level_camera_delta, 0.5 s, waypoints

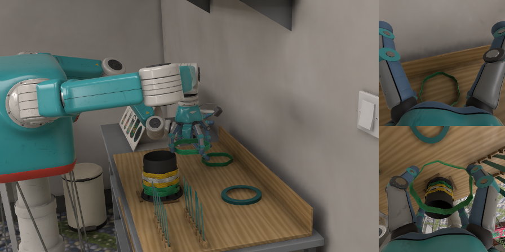R -18 487 1420, 1 100 0, -87 1 -49, 105, tips 0 -60 124, 63 0 123, 0 58 123, -62 0 123. L 65 557 1722, 99 14 -9, 3 -70 -72, 126, tips 0 94 109, 94 0 110, 0 -94 109, -94 0 110. Base. Camera 1492, -1 29 96, 100 4 0

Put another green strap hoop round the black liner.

R401519538500487500485t500501500i490500501m500494501r510500501 L500500500t500500500i499500500m500500500r500500500 B500500500
